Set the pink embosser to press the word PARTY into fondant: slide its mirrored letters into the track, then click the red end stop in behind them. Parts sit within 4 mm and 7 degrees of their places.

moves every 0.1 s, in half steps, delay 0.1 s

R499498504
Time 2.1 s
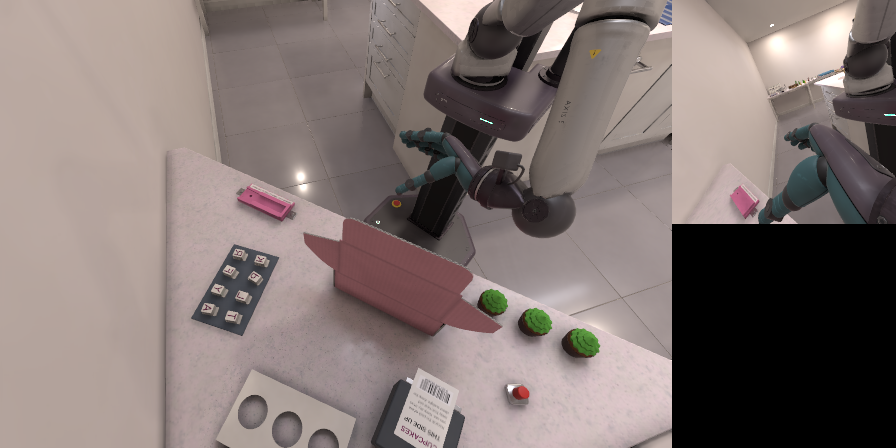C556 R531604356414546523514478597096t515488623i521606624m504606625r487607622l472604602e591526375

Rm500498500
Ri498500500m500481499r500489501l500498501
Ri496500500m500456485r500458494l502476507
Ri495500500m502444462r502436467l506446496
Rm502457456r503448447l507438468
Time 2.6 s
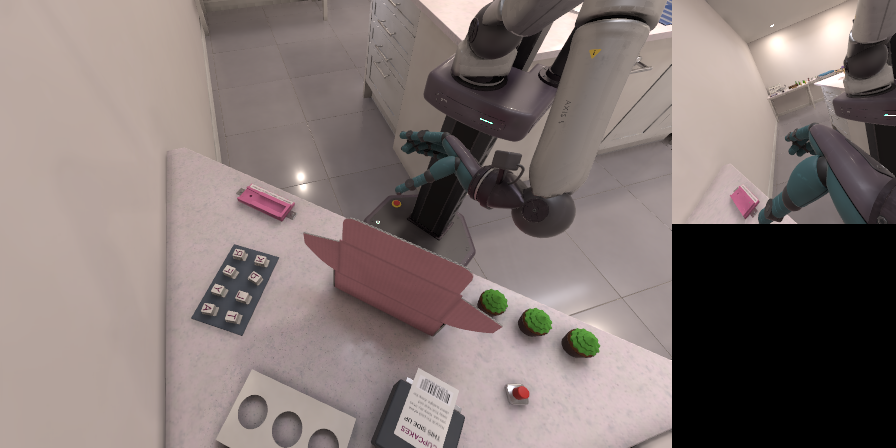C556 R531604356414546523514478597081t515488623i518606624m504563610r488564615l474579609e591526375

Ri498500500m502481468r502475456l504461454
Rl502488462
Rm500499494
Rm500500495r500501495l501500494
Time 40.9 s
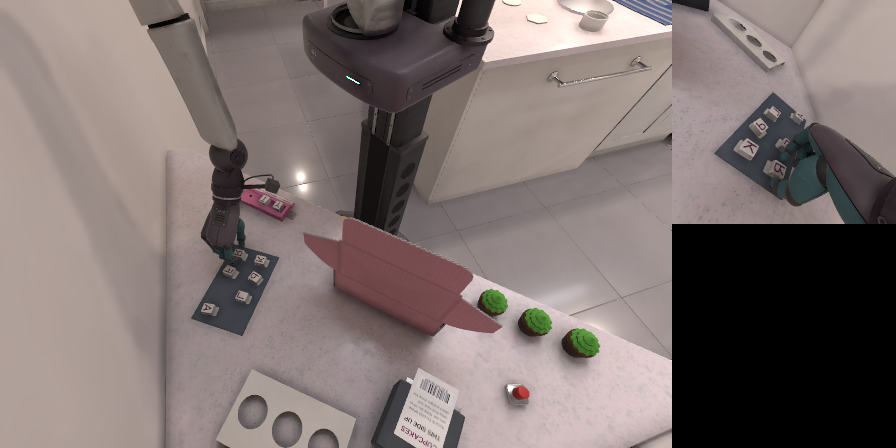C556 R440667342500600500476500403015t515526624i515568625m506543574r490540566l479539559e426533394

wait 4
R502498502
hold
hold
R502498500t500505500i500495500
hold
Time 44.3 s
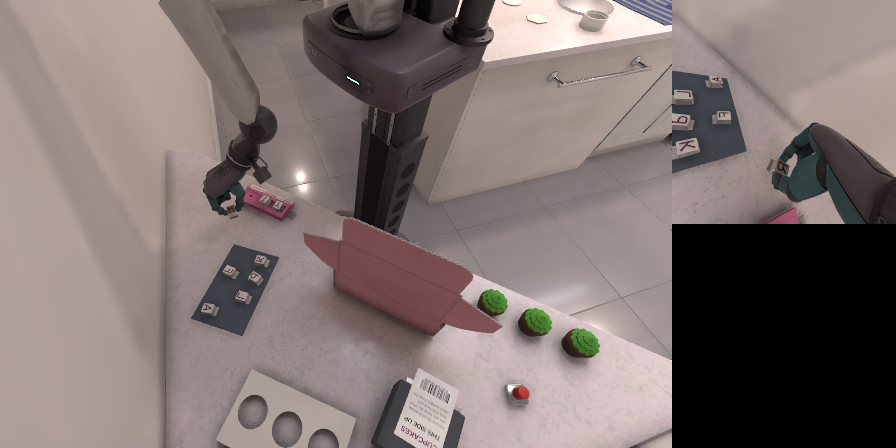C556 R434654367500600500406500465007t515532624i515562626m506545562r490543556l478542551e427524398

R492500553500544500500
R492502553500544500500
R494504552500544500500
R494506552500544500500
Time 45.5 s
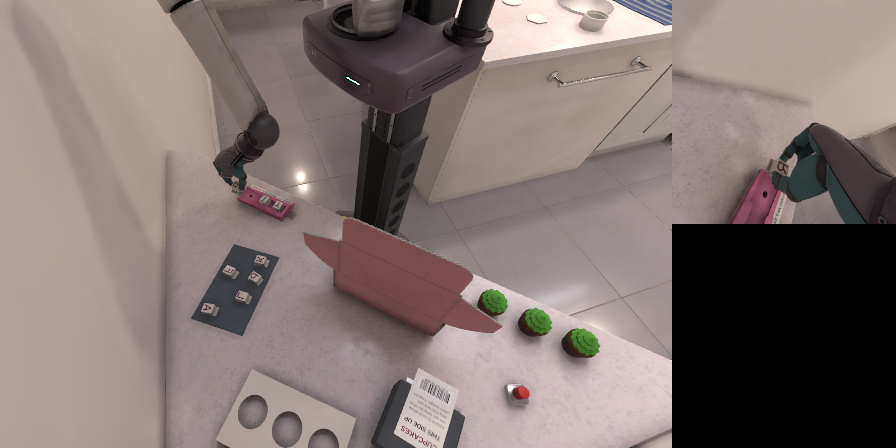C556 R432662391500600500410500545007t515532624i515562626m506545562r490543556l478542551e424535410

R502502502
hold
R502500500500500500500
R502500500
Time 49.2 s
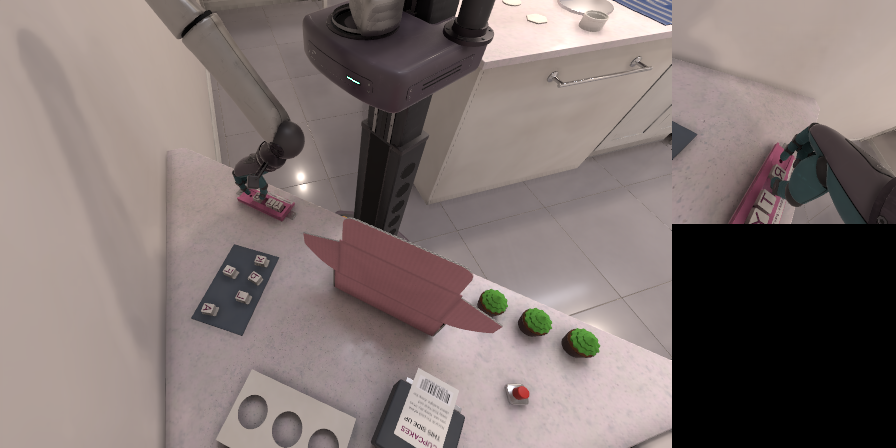C556 R445658380500600501405499530015t515526624i515568626m506543572r490541565l479539559e425536398

R487470442502454502500e510454471
R486472438502452502500r500500501
R486476436502454502500m500500501
R484476434502454502500
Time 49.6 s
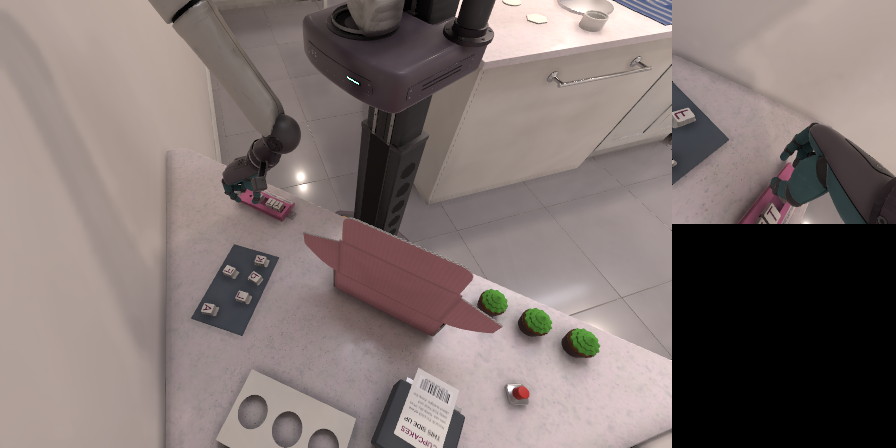C556 R442653370498600502400498501015t515526624i515568626m507543573r490540566l478539560e427528392

R485480432502454502500
R485482432502454502500
R485484430502454502500
R483486429502454502500e514470480
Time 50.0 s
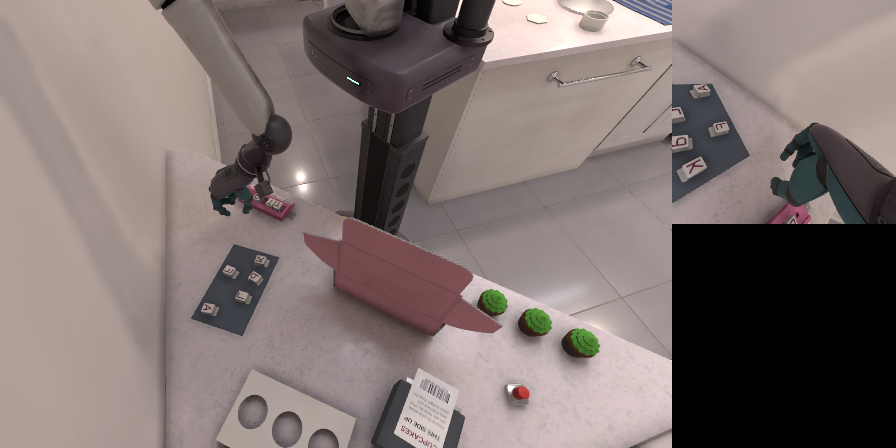C556 R439650356496600503405497470015t515526624i515568626m507543574r490540566l478539560e431521386

R484490428502454502500e514478480
R484492428502454502500e514482480
R486494426502454502500e514482478
R486496426504454503500e512486480
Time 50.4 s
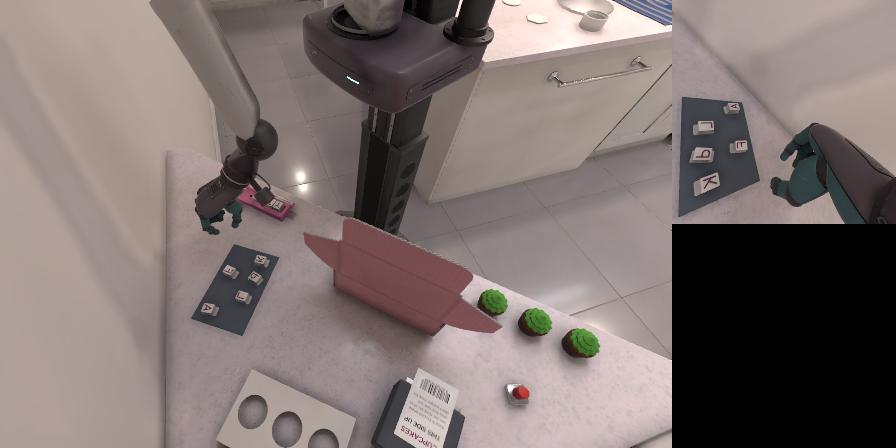C556 R436648344494600503415497447015t515526624i515568626m507543574r490540566l478539560e433517382

R486498426504454503500e512490478
R486500426504454503500
R486502426504454503500
R486506424504454503500
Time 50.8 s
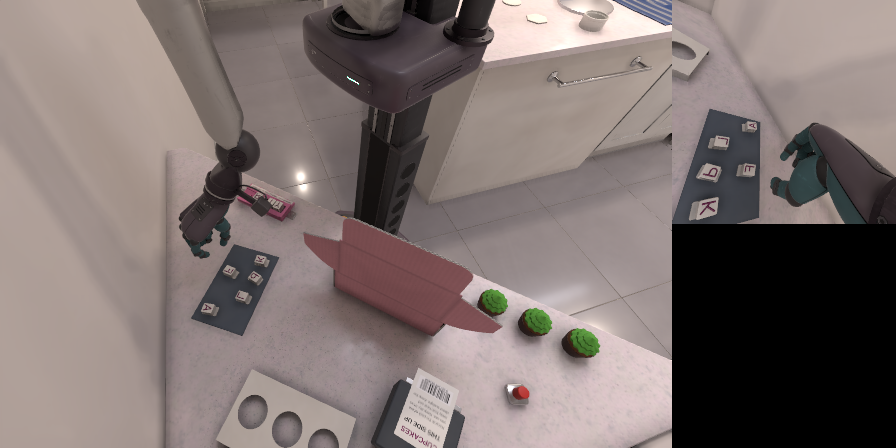C556 R433648331491600504434497425015t515526624i515568626m507543574r490540566l478539560e436516378

R488508424502454502500
R487510428502454502500
R487512430504454503500
R490516437504454503500
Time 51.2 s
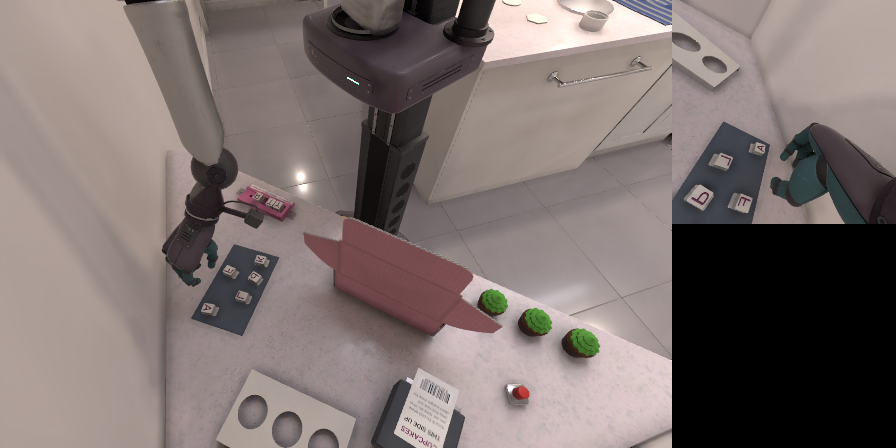C556 R430650317489599503458498409015t515526624i515568626m507543574r490540566l478539560e437518374

R492518446504456503500
R495516464502466502500
R495508483
hold
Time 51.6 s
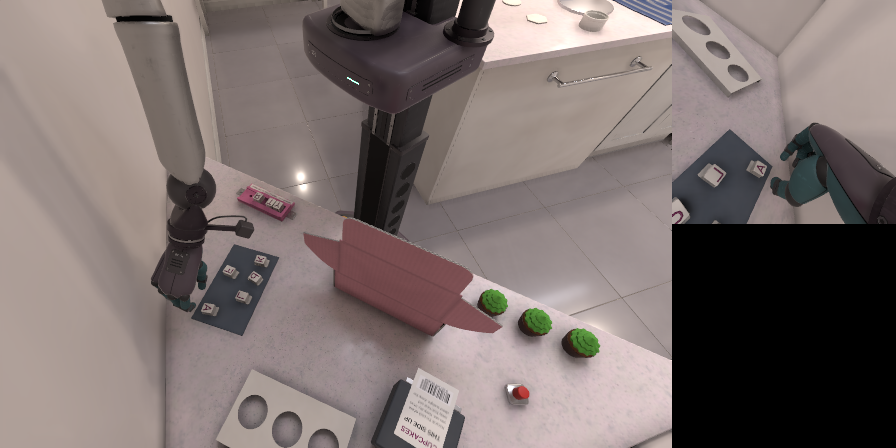C556 R429653308486599503481500402015t515526624i515568626m507543574r490540566l478539560e435523374

R500498500500498500500
hold
hold
hold
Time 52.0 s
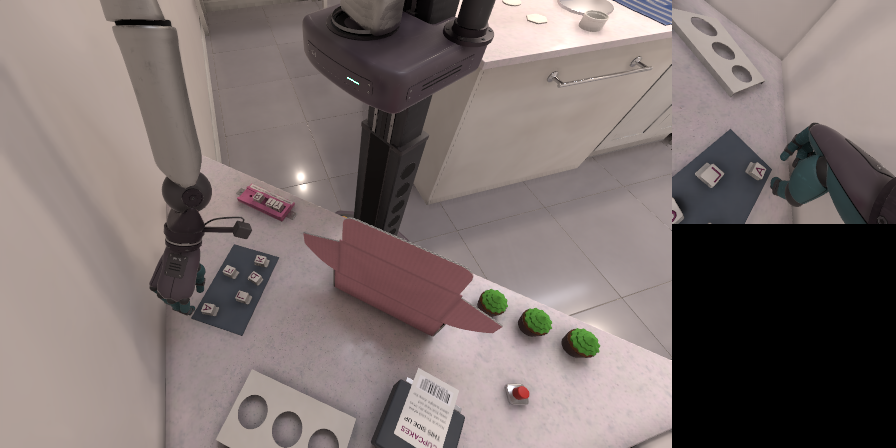C556 R428654307486599503483500401015t515526624i515568626m507543574r490540566l478539560e435523374

R506520501
R510542502
R512560502500498500500
R510560502
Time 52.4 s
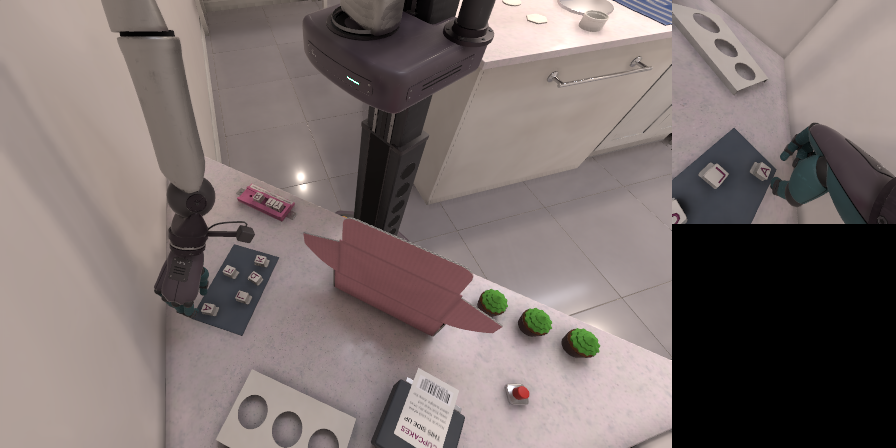C556 R430660307487599503483500401015t515526624i515568626m507543574r490540566l478539560e435529373

R506552501
R504540501
R504524503
R502510502
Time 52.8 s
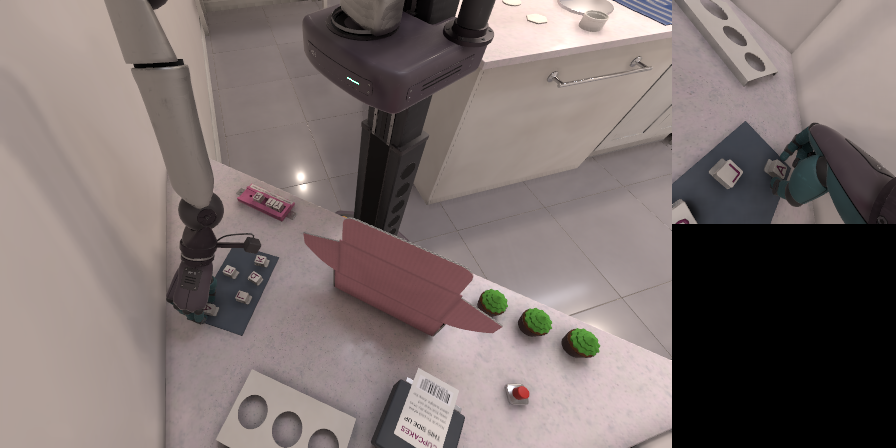C556 R430668307486599503484500401015t515526624i515568626m507543574r490540566l478539560e434537372

hold
hold
Rt500505500i500494500
hold
Ri500494500
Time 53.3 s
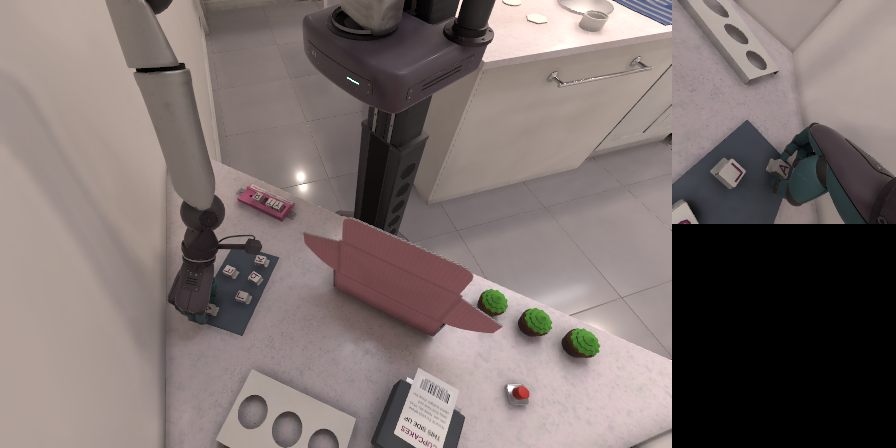C556 R430668307486599503484500401010t515529624i515564626m507543574r490540566l478539560e434537372

Rt500504500i501494500
Rt501500500i500498500
Rt501504499i501494498m500500499r500500499l500500499
Rt501508498i502491497m500500497r500500497l501500497
Rt500509497i501492497
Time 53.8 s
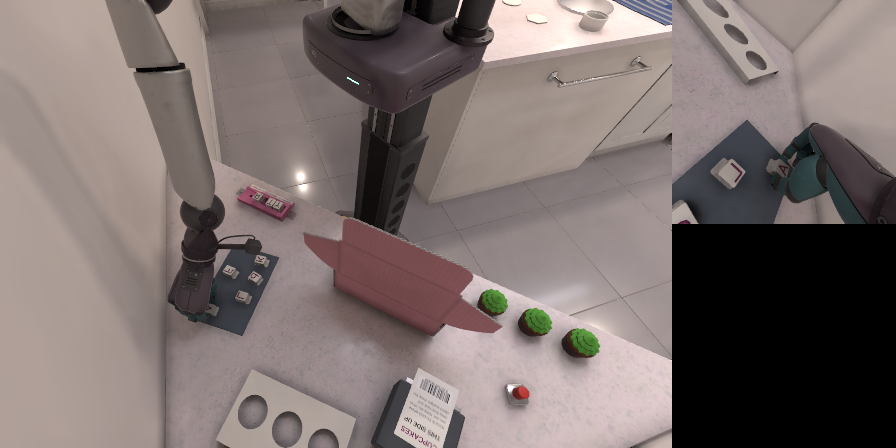C556 R430668307486599502484500401008t515530624i515561626m507543574r490540566l478539559e434537372

R500496502t500510497i501492497m500500497r500500497
R500482502500502500500i501492498m500500497r500500497l501500497
R499466506498508500500t501509498m500500497
R499456518498522502500m500500497r500500497e509452494
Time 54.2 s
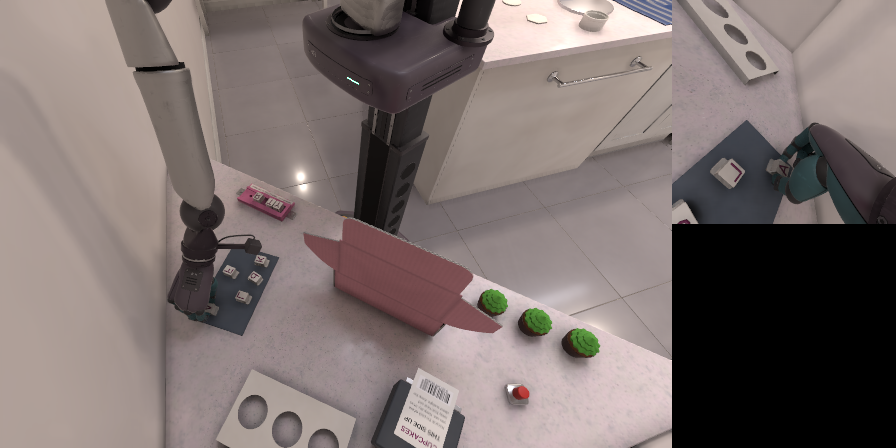C556 R430666307486599503483500401007t515531624i516561625m507543570r490540562l479539556e434534372

R495456536500534502500i501491497m500500497r500500497l500500498e514446489
R494460552500542500500
R492462562500546500500m500500497r500501497l500501498
R492468572500548500500
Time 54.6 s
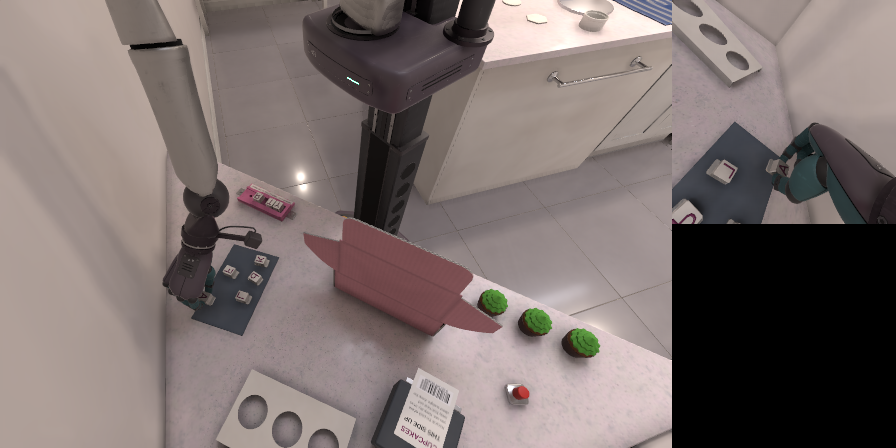C556 R429659313487599504464499407007t515531624i515561625m507544567r490540559l479539553e436525371

R491472576500548502500
R493478580500546502500m500501498r500501499l500501499
R494482582500546500500
R496484583500546500500e494486521
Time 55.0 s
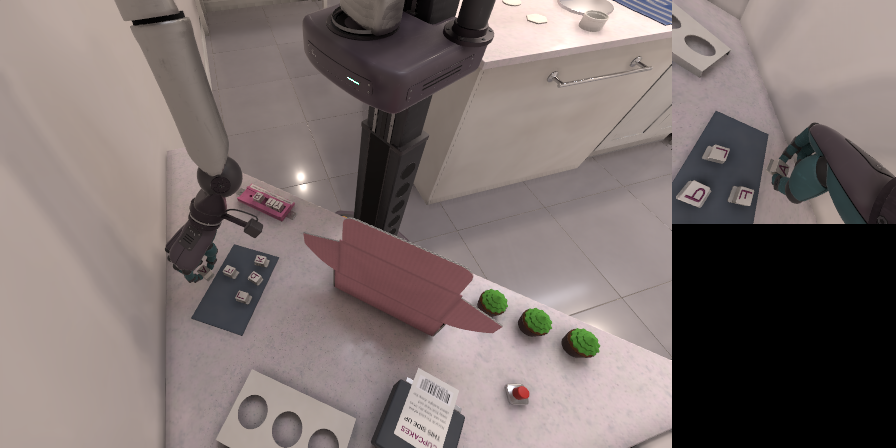C556 R428654327488599507438499421007t515531624i515561625m507544564r490541557l479541552e436520373

R496488585500546500500r499501499l500501499e488490528
R496490585500546500500
R496492585500548500500
R498496583500548500500
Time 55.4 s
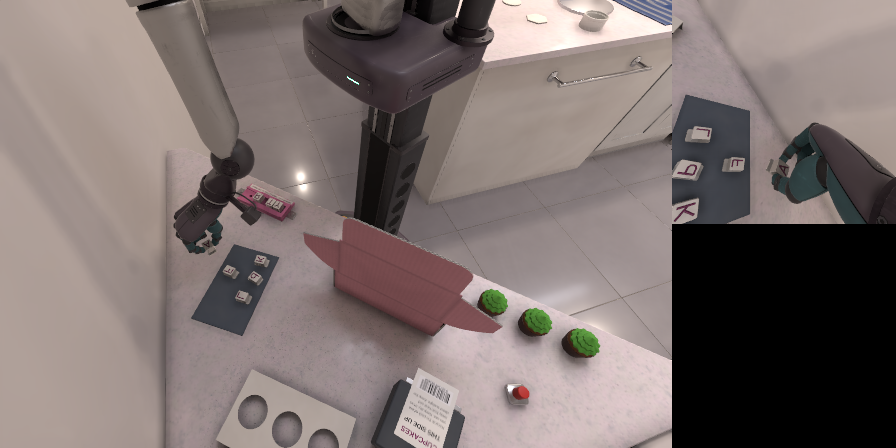C556 R427652342491599510418499442007t515531624i515561625m507545563r490542556l478542551e434518379

R500498586500546500500
R500502586500546500500
R500504586500546498500
R502506584500546498500
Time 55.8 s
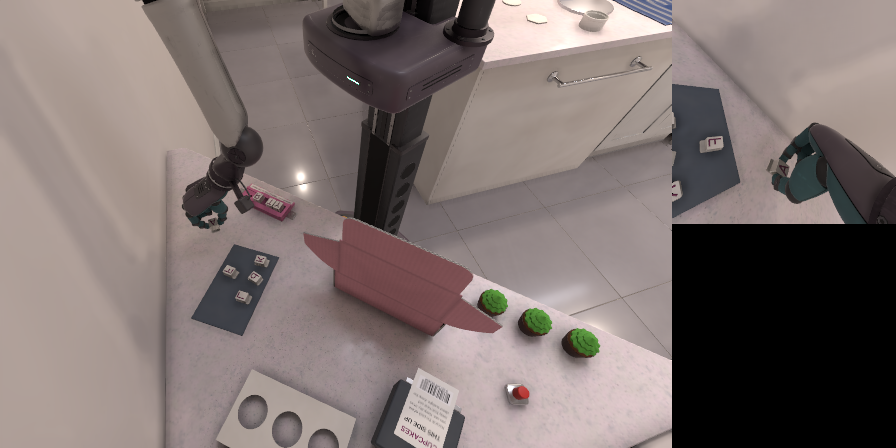C556 R427652356495599512405499468007t515531624i515561625m507545563r490542556l478542551e432519383

R504508582500546498500e486516532
R507512581502546500500e483520533
R507514579502548500500
R509516577502548498500
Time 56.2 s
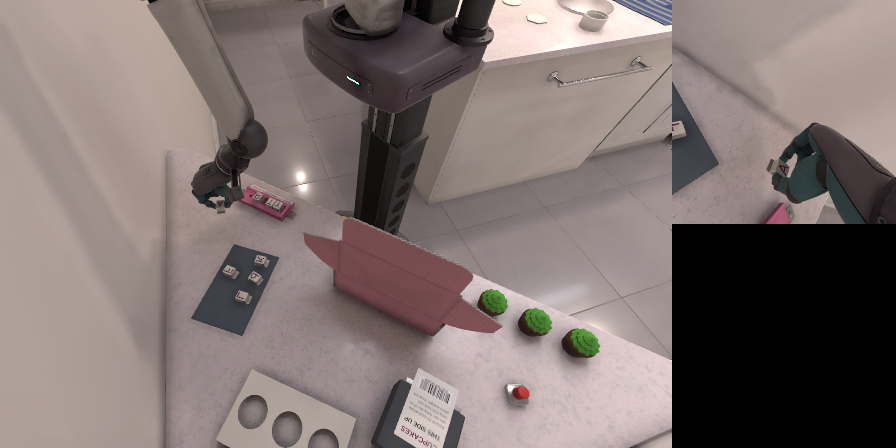C556 R428654371499599513400499497007t515531624i515561625m507545563r490542556l478542551e429522389

R512520576500548498500
R515524572500546498500
R514526566500546500500
R516528556502544500500
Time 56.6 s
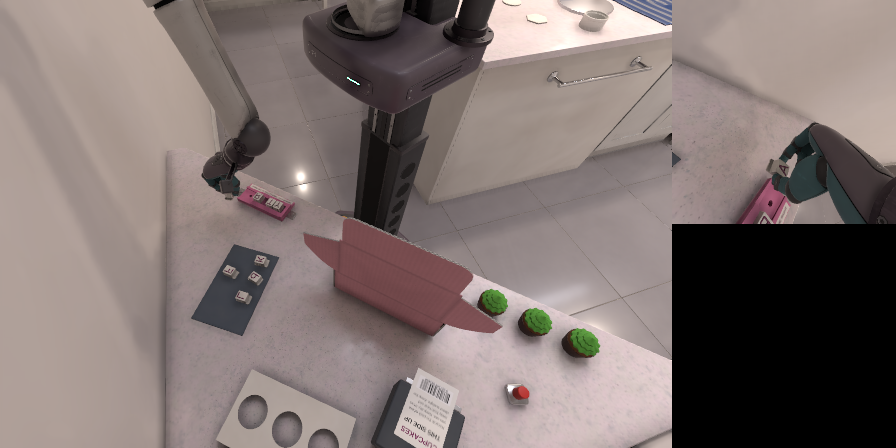C556 R430658384504599512403500526007t515531624i515561625m507545563r490542556l478542551e427527395

R514528541502540498500
R512520525502528498500
hold
hold
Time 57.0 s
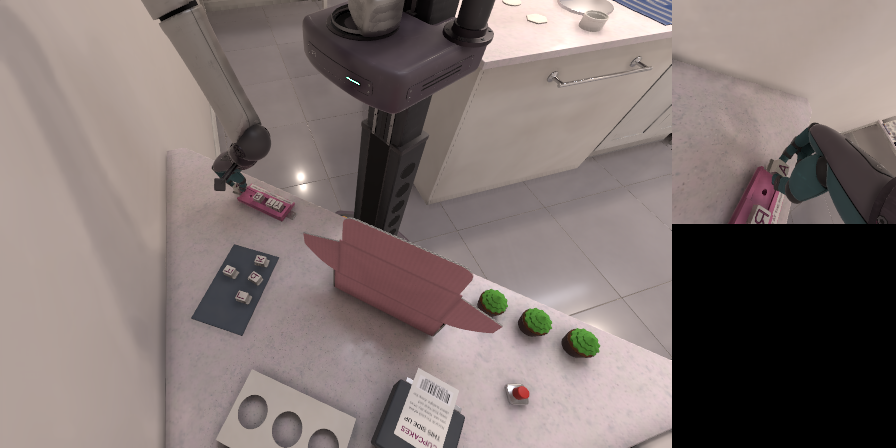C556 R432662391507599512411500546007t515531624i515561625m507545563r490542556l478542551e426531397

hold
R502504502e496506509
R500510502e496514509
R501516504e498518502
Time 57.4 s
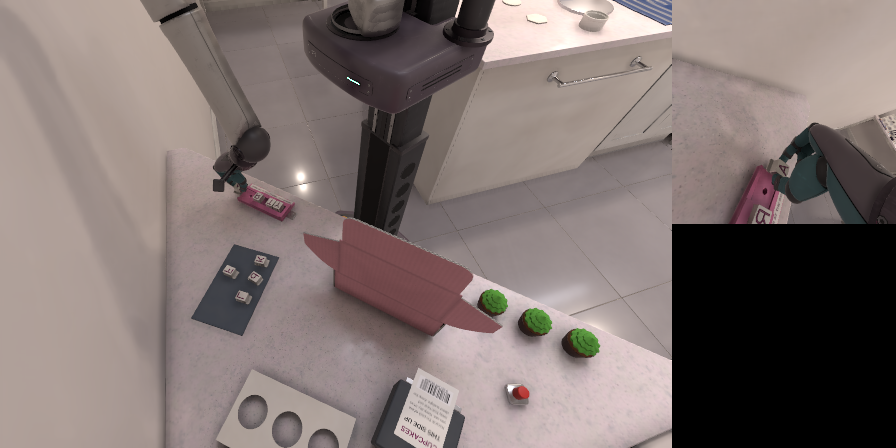C556 R432663391507599513412500547007t515531624i515561625m507545563r490542556l478542551e426532398

R504516503e498516498
R506512503
R508508502
R515504497
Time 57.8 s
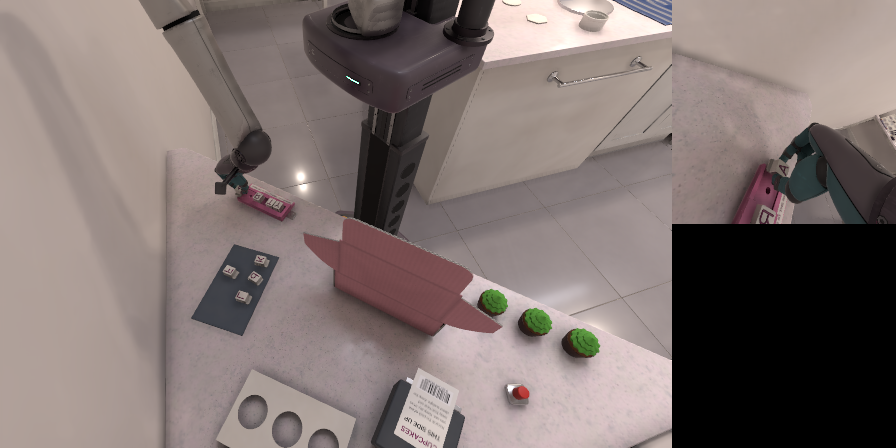C556 R433666391507599512412500547007t515531624i515561625m507545563r490542556l478542551e425535397

R520502492
R527500487
R527498485
R529498485
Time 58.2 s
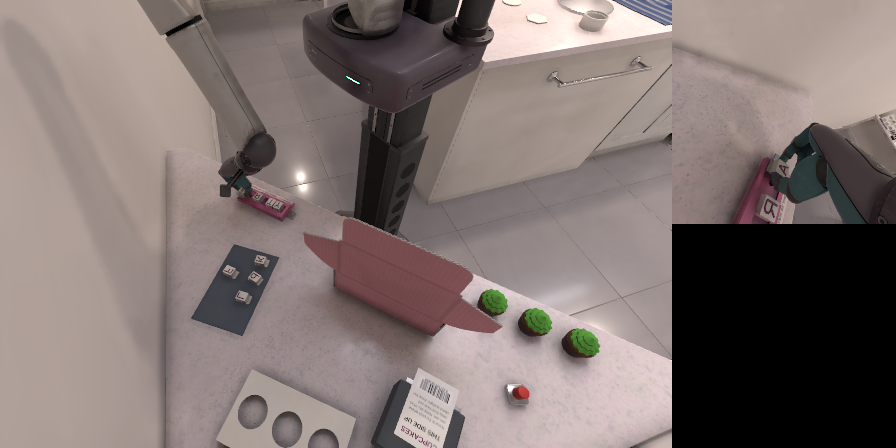C556 R436666390507599512412500547007t515531624i515561625m507545563r490542556l478542551e426537395

R527498487
R524500490
R520500492
hold
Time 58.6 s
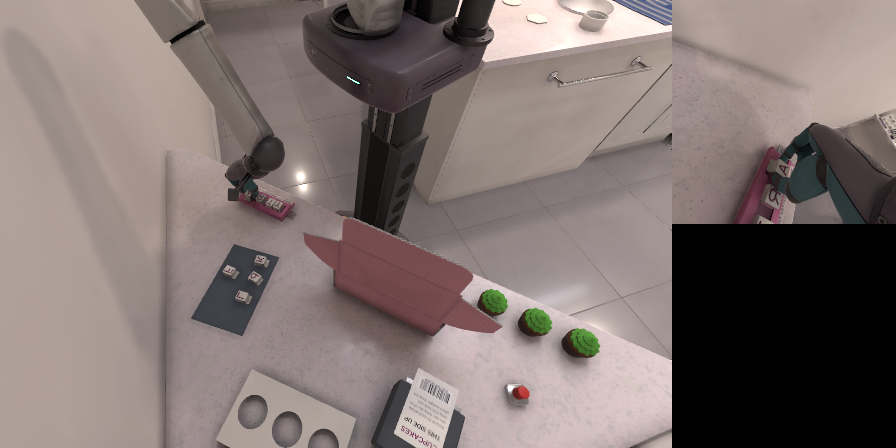C556 R441666387507599512412500547007t515531624i515561625m507545563r490542556l478542551e426538392

hold
hold
hold
Rt501505499i500496499
Rt499500500i500499500
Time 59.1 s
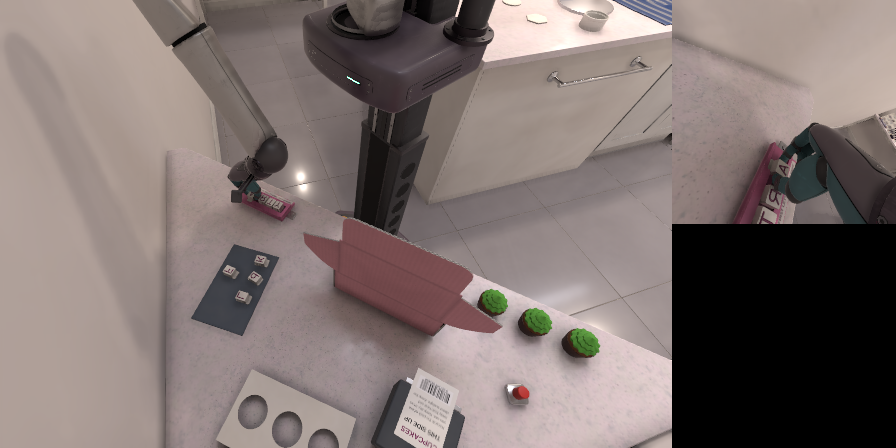C556 R441666387507599512412500547007t515531624i515561625m507545563r490542556l478542551e426538392

Rt500498500i500502500
Rt500496500i500504500
Rt501495500i500506500m500500502r500499502l500499501
Rm500499505r501497503l501497503
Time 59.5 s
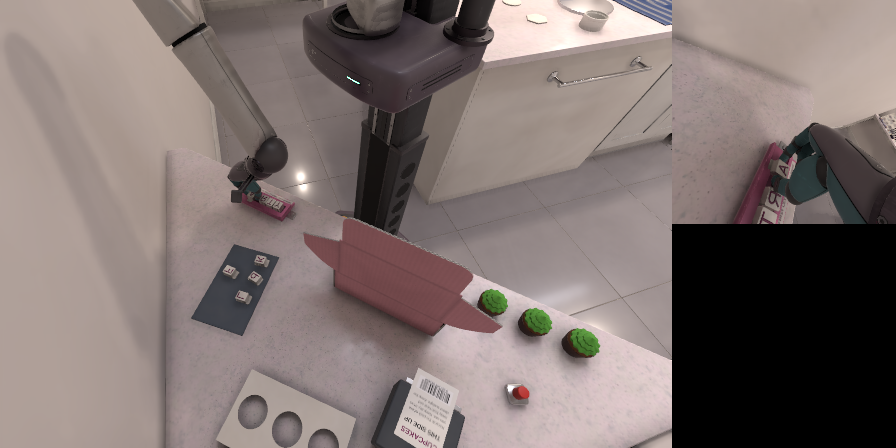C556 R441666387507599512412500547013t515527624i515565626m507545564r490542556l478542551e426538392

Rt500498500m500500506r500499506l500499504
Rm499500506r500499504l500499503
R500498502495500493500m499500506r500500503l500501504
R497494504489500482500m500499504r500500502l501499504
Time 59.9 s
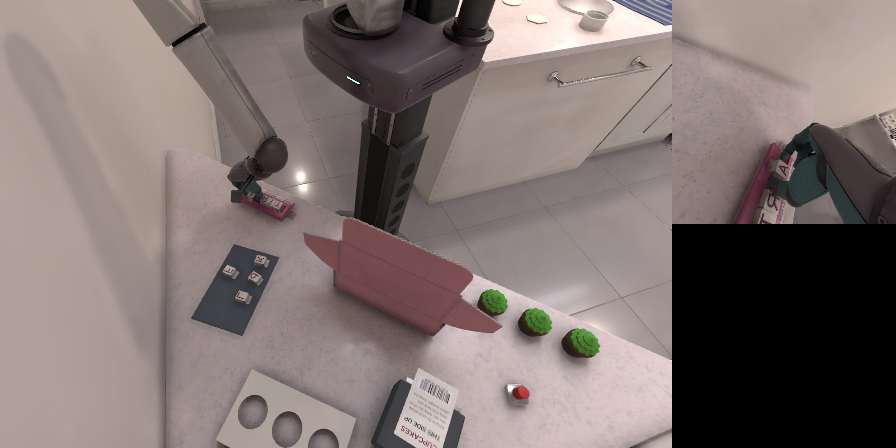C556 R441666386508599512412502547016t515525624i515569626m506544571r490540562l478540555e426538392

R495492507485500473500m500500503r500500502l501499504
R494490509482500468500r500500502
R495490507482500466500r500500502e496450575
R497490506480500466500r500500502
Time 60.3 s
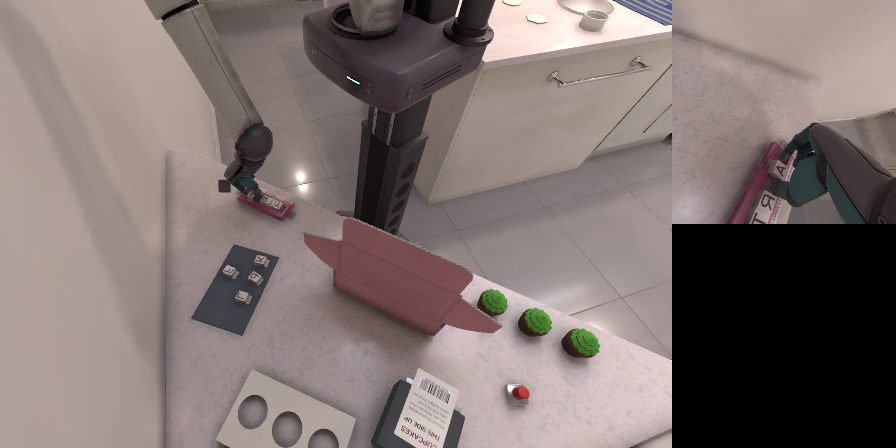C556 R441665387526597502414522546016t515525624i515569626m506544574r490540564l479539559e425530404

R504492499483498470500
R518494493489498482500
R531496486496500491500
R538498481
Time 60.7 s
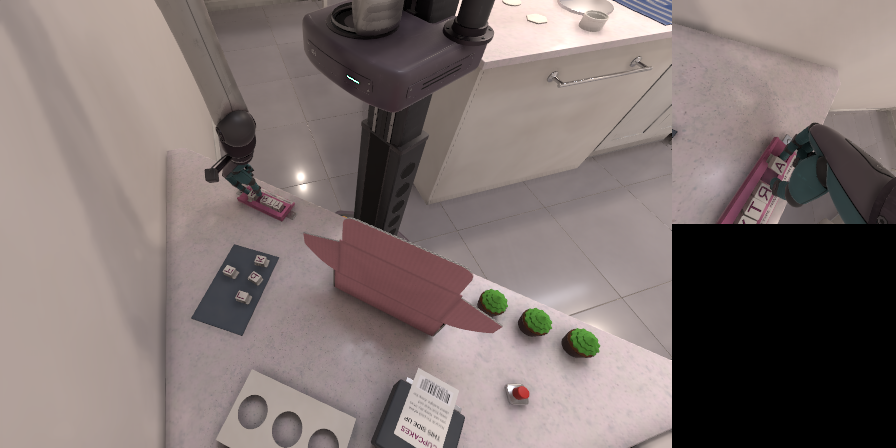C556 R444663386539592495418537543016t515525624i515569626m506544574r490540565l479539559e425526409

R536500483
R527500489
R518500493
hold
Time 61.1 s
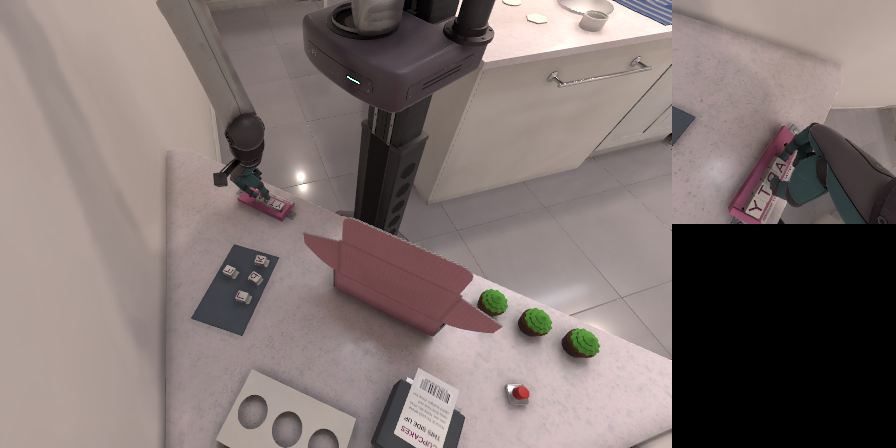C556 R449663383539592495418537543016t515525624i515569626m506544574r490540565l479539559e425528407

hold
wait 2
R497490504
R495482503500502500500
R496468499502510502500
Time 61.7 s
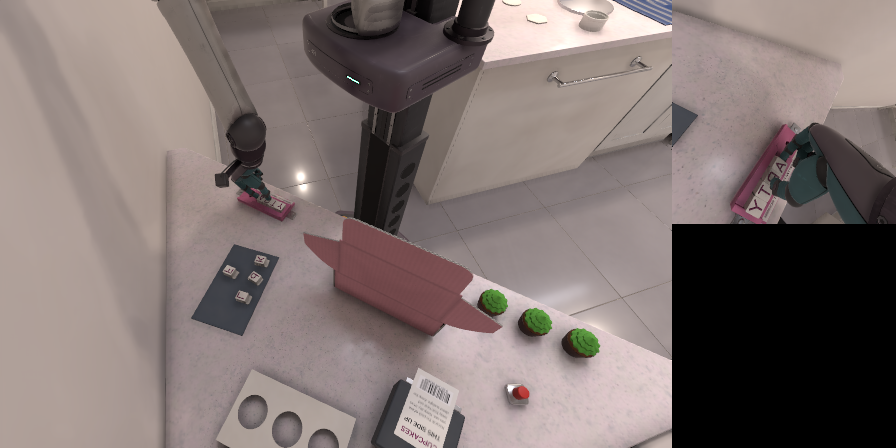C556 R448662383539592495418537544016t515525624i515569626m506544574r490540565l479539559e425526407

R500460490504522503500e509472498
R505458474507534505500e507476485
R508462461509540506500
R508468449511544508500
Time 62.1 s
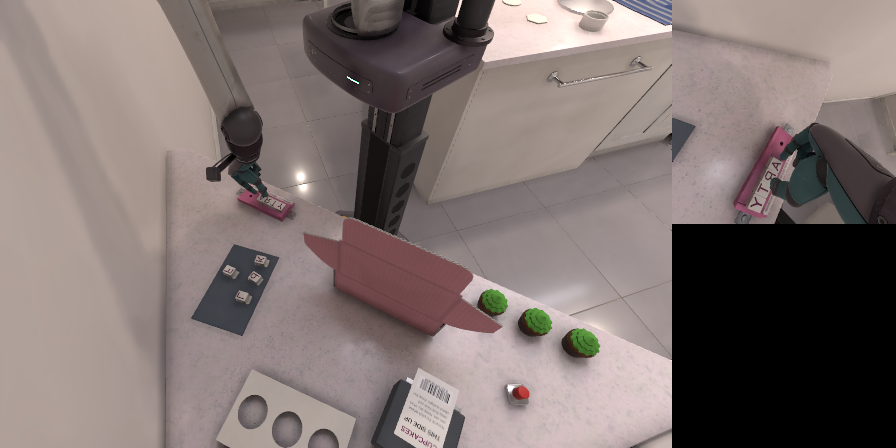C556 R448655379535593492426533559016t515525624i515569626m506544574r490540565l479539559e427522405

R509474443511544508500
R511478441511544508500
R512480439509544506500
R512484437509544506500
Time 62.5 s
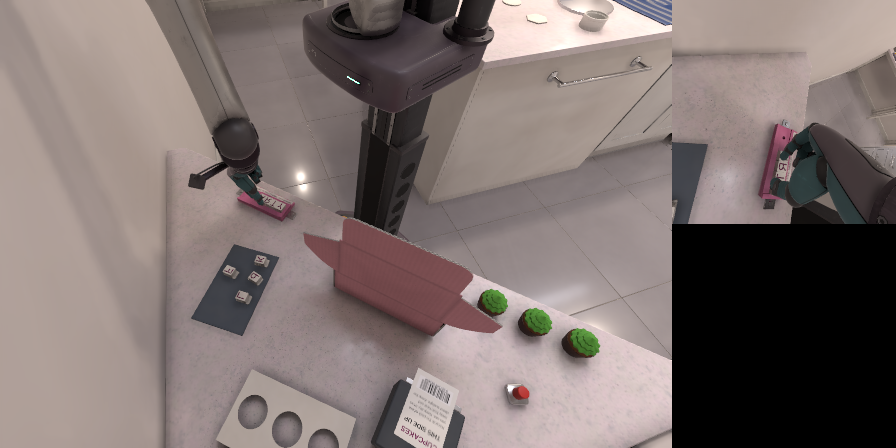C556 R449652370529595490441526577016t515525624i515569626m506544574r490540565l479539559e428522396

R514486438509546506500
R514490438511546508500
R514490438511544508500
R515494436509544508500
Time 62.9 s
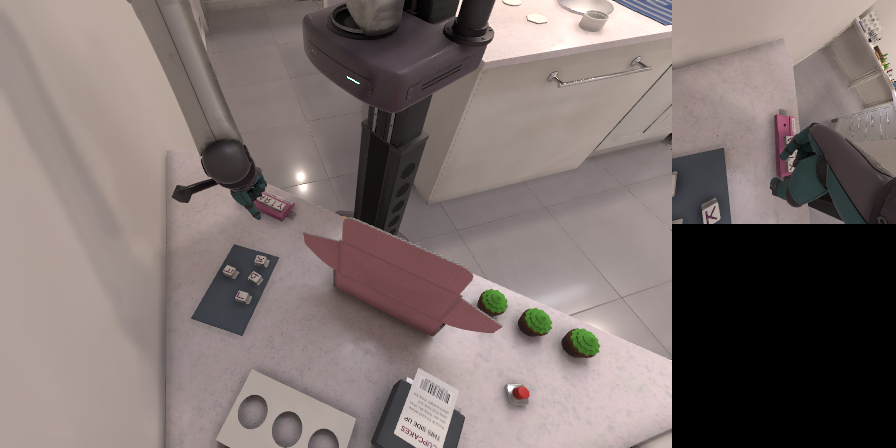C556 R451650359521597488464519591016t515525624i515569626m506544574r490540565l479539559e429525387

R512496437509544508500
R512498437509544506500
R512500439509544506500
R512502439509546506500
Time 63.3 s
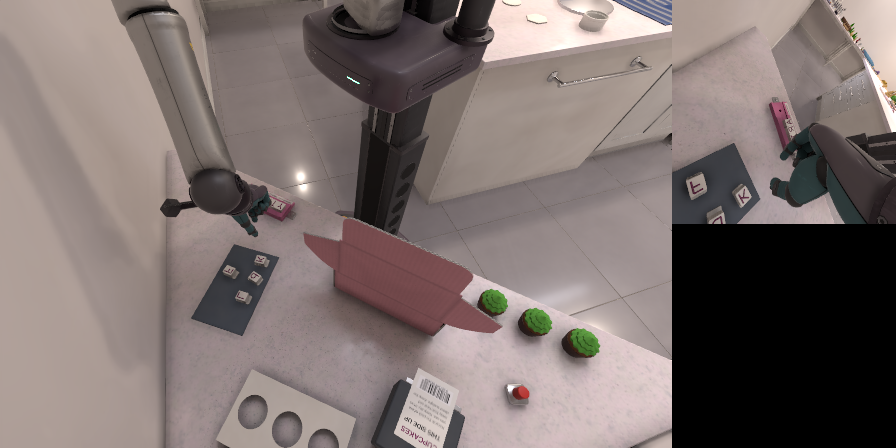C556 R453649346513599490493511599016t515525624i515569626m506544574r490540565l479539559e431530379

R509504441511546508500
R509504441511544508500
R509506443509544508500
R507508444509544506500
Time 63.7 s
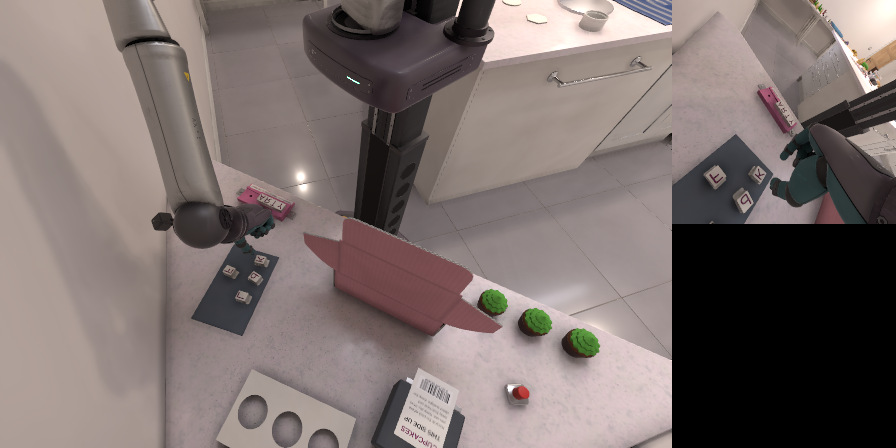C556 R454650335506600494521505598016t515525624i515569626m506544574r490540565l479539559e434536371

R506512448509544506500
R503514454509544506500
R503516464509540508500
R502512478505528505500
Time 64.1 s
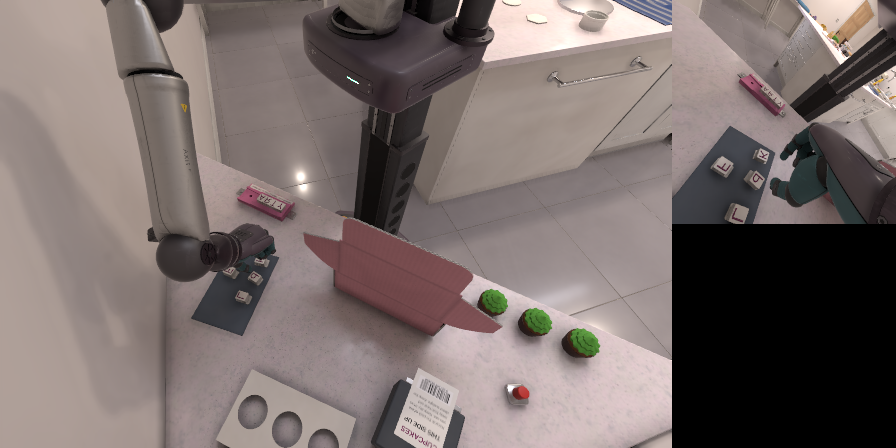C556 R455653326501600499546500589016t515525624i515569626m506544574r490540565l479539559e437543366

hold
R500500500
hold
hold
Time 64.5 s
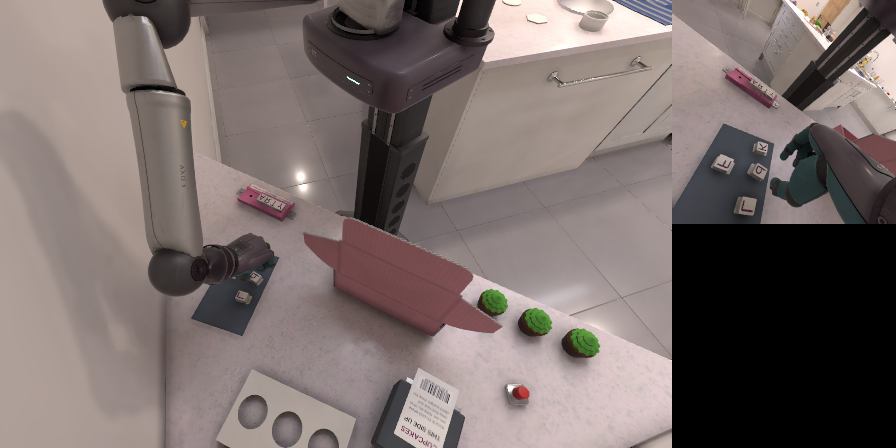C556 R455653325500600500551500586016t515525624i515569626m506544574r490540565l479539559e438544365

hold
hold
R499500504
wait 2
R495518507
R488540510
R486558511
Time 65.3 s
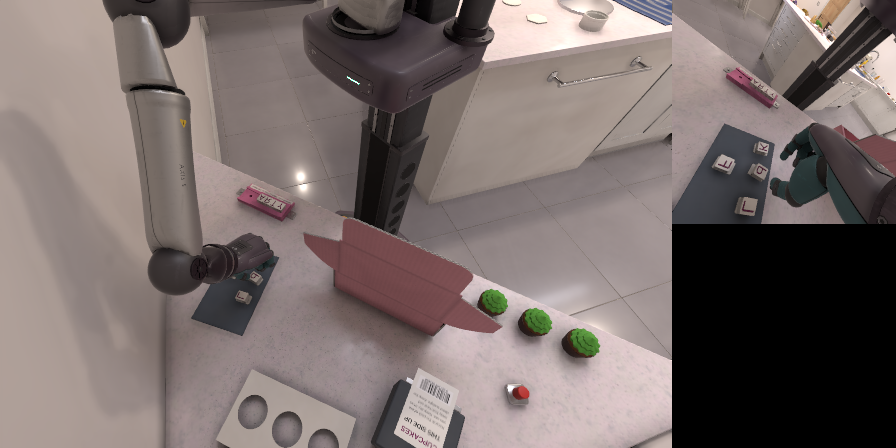C556 R454657325500600500551500586016t515525624i515569626m506544574r490540565l479539559e438546365

R488562512
R492554509
R497542506
R500524502
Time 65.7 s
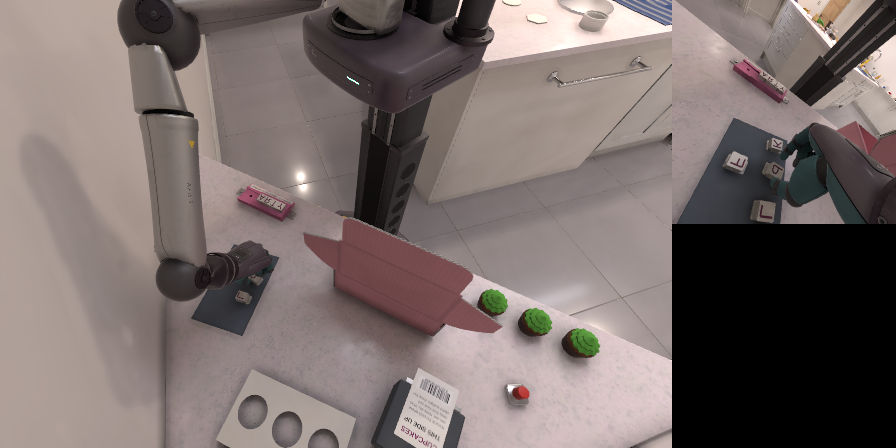C556 R452667327500600500551500586016t515525624i515569626m506544574r490540565l479539559e439554364

R502510502
hold
hold
R500498502500502500500
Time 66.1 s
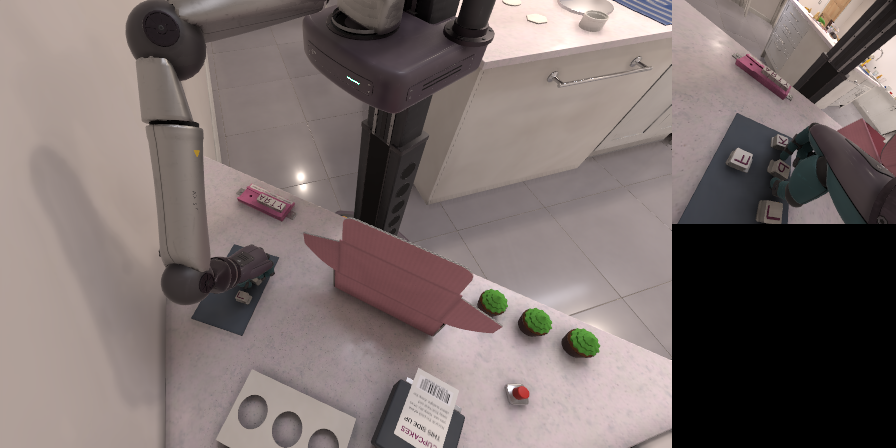C556 R452668327500600500551500586016t515525624i515569626m506544574r490540565l479539559e440555364

hold
hold
Rt500505500i500494500
hold
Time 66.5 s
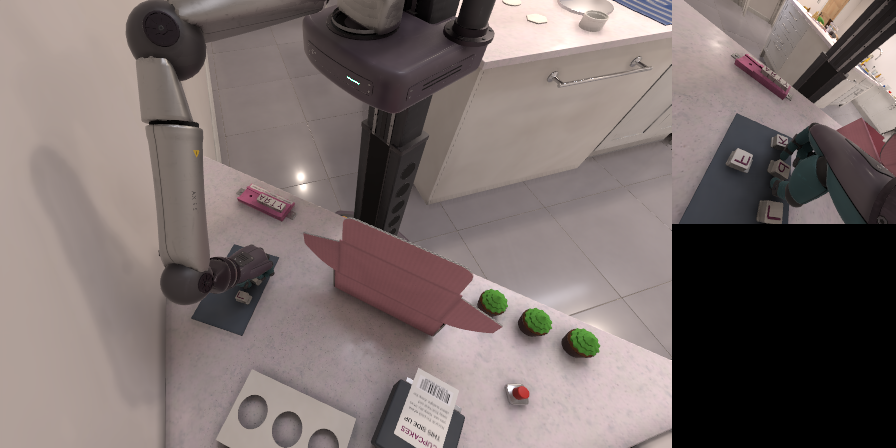C556 R452668327500600500552500586015t515526624i515568626m506544574r490540565l479539559e440555364

Rt500505500i500493500
Rt500504500i500493500
Rt500504500i500493500
Rt501502499i501495498
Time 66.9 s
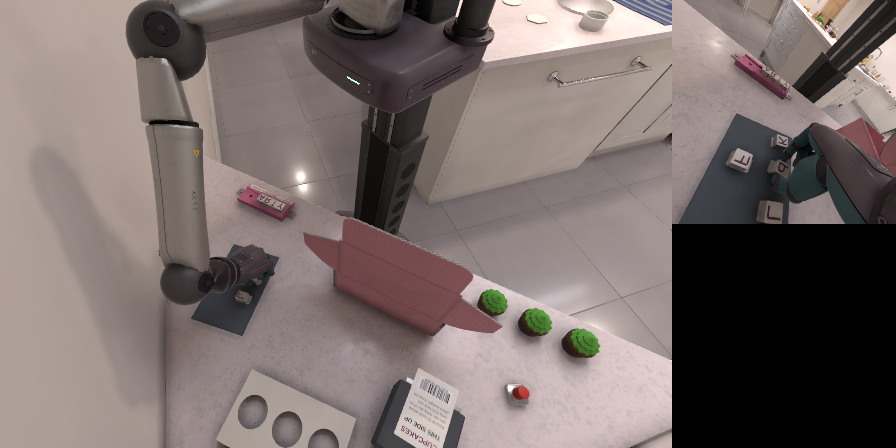C556 R452668327500600500552500586008t515530625i515562627m506544574r490540565l479539559e440555364

Rt501507498i502492497m500500498r500501498l500500498
Rt501509497i502491496m500500497r500500497l501500497
R502496502t500511497
R502484502500498500500m500500497r500500497l501501497
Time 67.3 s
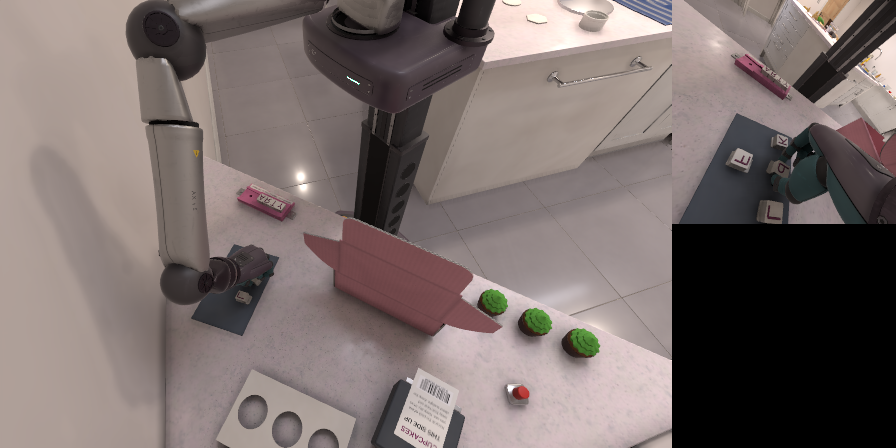C556 R452668327500600500552500586007t515530624i516560625m506544571r490540563l479539557e440555364

R499468506500492500500t501509498m500500497r500500497
R493458515500480500500m500500497l500500498
R489454526500468500500m500500497r500500497l500500498
R484458540500460500500
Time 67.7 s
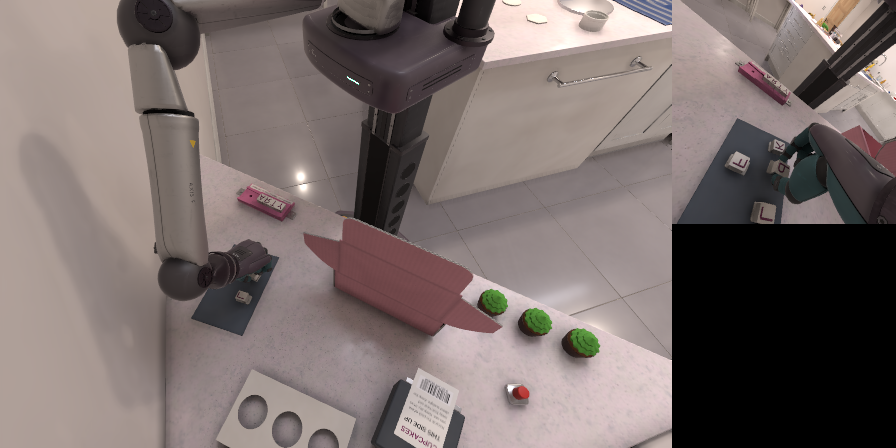C556 R451661329500600500540500592007t515530624i516560625m506544568r490540559l479540554e438549365

R480462549500458500500m500500497r500501497l500501498
R476466559500456500500
R476470563500456500500m500500497l500501498
R475476566502456500500
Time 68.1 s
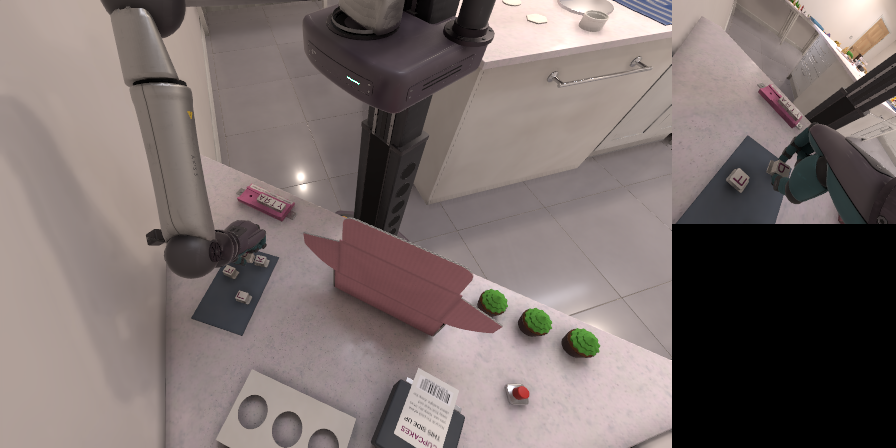C556 R447655339500600499514501599007t515530624i516560625m506544564r490541557l479541552e436540369

R474480568502458500500m500501498r499501499l500501499
R474482570500458500500
R472484572500456500500
R473488574500456500500r500502499
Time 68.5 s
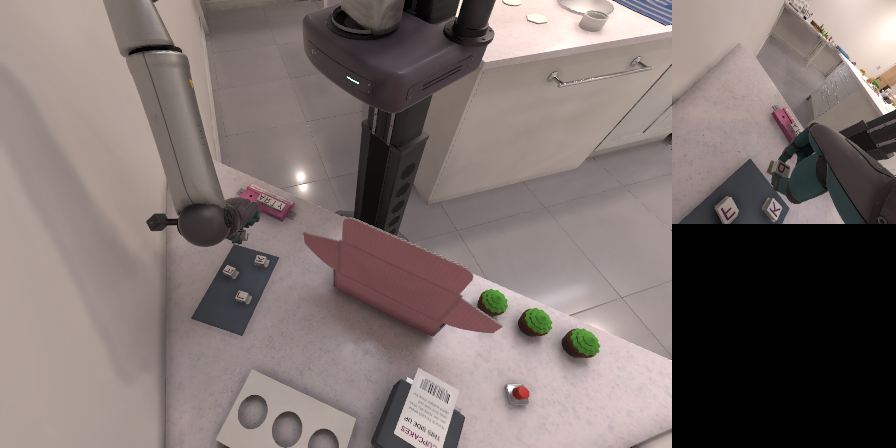C556 R442653350500600500490500600008t515530624i516560625m506545563r490542556l478541551e433532374

R473492574502456500500
R475494575502456500500
R475496575500456500500e491470535
R477500575500458500500
